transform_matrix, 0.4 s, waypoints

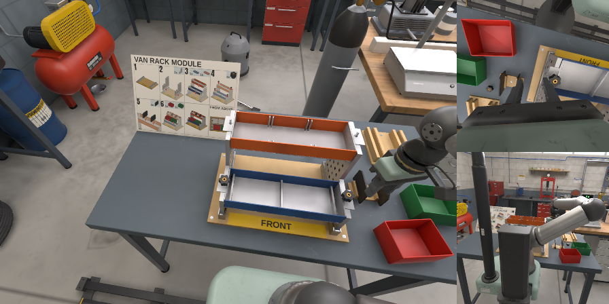R 336 -178 181, 0 1 -100, -30 95 0, 40. Base. Camera 7 161 682, 62 9 -78, 14 -99 0
matrix: -0.953 -0.302 0.001 0.336 -0.302 0.953 0.005 -0.178 -0.002 0.005 -1.000 0.181; gripper: 0.040
base: 0.000 0.000 0.000

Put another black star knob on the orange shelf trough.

matrix: -0.923 -0.384 0.001 0.353 -0.384 0.923 0.005 -0.195 -0.002 0.004 -1.000 0.166; gripper: 0.045
